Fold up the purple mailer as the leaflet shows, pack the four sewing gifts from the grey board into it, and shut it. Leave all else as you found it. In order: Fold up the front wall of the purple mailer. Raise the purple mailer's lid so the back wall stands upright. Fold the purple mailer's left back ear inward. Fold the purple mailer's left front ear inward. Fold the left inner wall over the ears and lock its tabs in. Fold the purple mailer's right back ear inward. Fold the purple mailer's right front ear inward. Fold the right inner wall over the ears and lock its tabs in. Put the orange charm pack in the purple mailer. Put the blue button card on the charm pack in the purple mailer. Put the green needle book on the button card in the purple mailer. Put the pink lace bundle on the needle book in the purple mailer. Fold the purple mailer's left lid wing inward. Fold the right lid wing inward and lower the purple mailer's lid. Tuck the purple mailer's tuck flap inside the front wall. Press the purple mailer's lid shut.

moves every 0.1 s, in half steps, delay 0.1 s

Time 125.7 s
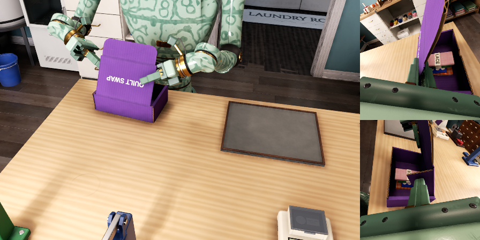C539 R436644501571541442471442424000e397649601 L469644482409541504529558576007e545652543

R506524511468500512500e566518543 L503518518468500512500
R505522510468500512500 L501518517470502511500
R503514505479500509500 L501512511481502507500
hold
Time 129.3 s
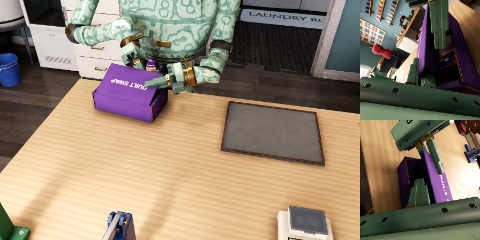C539 R472656500542557430474434430000e393647580 L471652488402517487511594533007e541656565

L500510506494500500500
L500508503
hold
R499492502
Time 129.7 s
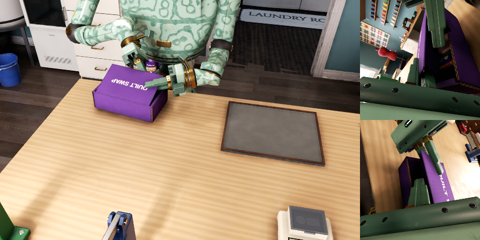C539 R472656500542557430474434430000e394647581 L471652489402515486510595529007e541656566

R491482513
R482470524503502500500
R480470520514504499500
R482472508525504498500
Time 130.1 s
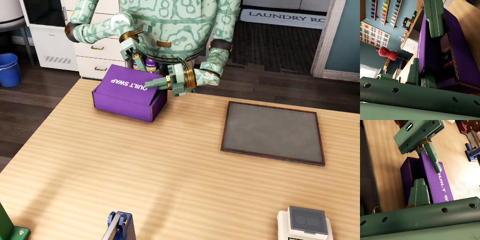C539 R470652504542561433473438426000e392646581 L471652489402515485510595529007e541656566

R486472501531504498500
R486470501534506497500
R486468501531506498500e514488441
R484470497530506499500e506482441
